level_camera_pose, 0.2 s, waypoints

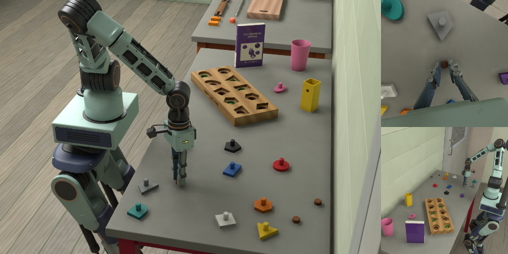R -30 1013 1385, 0 100 -1, -43 1 90, 21. Base. Camera 1949, 0 52 86, 100 -1 0
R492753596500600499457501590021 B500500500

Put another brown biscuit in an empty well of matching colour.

R493747598500600499457501590019
